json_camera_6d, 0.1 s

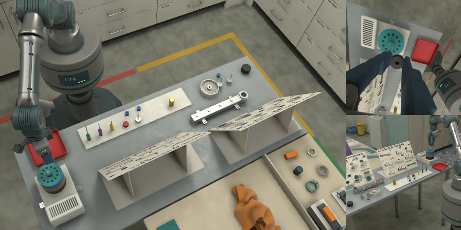R -460 134 1277, -9 50 86, -47 -78 41, 28. Base. Camera 1444, 9 -50 -86
{"arm": {"position": [-0.460, 0.134, 1.277], "rotation": [-0.878, 0.366, -0.309, -0.470, -0.782, 0.410], "gripper": 0.028}, "base": [0.000, 0.000, 0.000]}

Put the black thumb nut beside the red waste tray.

{"arm": {"position": [-0.454, 0.109, 1.291], "rotation": [-0.995, 0.003, -0.103, -0.054, -0.867, 0.495], "gripper": 0.000}, "base": [0.000, 0.000, 0.000]}
